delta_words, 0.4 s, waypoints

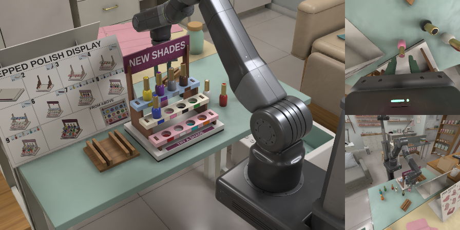R -62 803 1349, 2 98 -22, 100 0 9, 33. Base. Camera 921, -2 58 81, 100 3 0

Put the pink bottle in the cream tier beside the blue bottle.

R left 1 down 28 B500500500
